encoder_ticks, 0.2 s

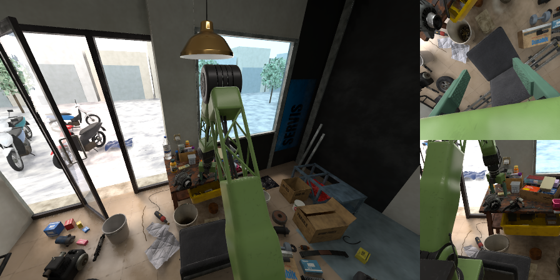R joints 8 35 120 -15 18 35, 752 -119 346, 12 -10 -99, -49 -87 3, 92. Torso joints 816. Base. Camera 26 161 1019, 84 -34 -43, -37 -93 0
2141,2448,3413,1873,2253,2447,92,816,0,0,2048

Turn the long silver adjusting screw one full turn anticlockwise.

2141,2491,3355,1849,2257,2504,92,816,0,0,2048
